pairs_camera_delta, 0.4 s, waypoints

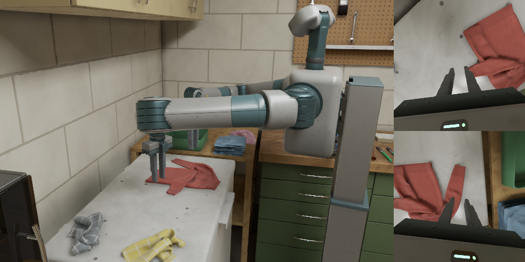R -18 75 1621, 0 95 30, 54 -25 80, 31. L -158 190 1341, -1 95 31, 62 -23 74, 31. Base. Camera 665, 1 -95 -30

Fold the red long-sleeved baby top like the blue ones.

R: position x=-18 y=-15 z=+46 rotation rx=+0.3 ry=-3.4 rz=-1.0 | L: position x=+24 y=+38 z=-17 rotation rx=+0.0 ry=+2.0 rz=+0.6 | base forward=+0 left=+0 turn_left=+0.0
